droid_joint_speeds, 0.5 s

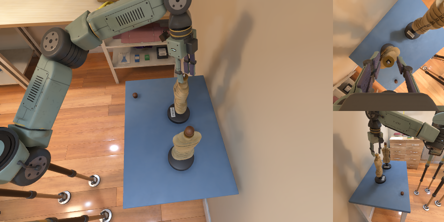R joints -45 116 78 67 61 100 -142, 808 20 1079, 8 -21 -97, -93 -37 0, 43. Torso joints 602. Base. Camera 545 -306 1518, 25 44 -86, 87 -48 1

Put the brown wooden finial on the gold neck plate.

[-0.06, 0.02, -0.03, -0.01, -0.02, 0.04, 0.04, 0.64, 0.000, 0.000, 0.000, 0.000]
